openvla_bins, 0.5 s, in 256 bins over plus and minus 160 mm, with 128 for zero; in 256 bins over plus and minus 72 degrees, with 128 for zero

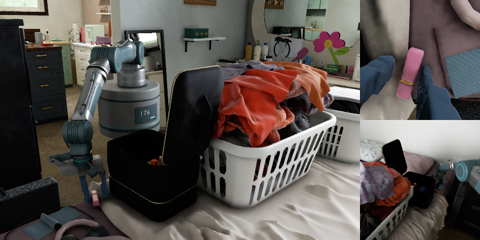R -312 271 1092, 6 94 34, -93 18 -33, 39. Camera 647, 2 -95 -32

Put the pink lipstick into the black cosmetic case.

132 128 128 128 128 128 30
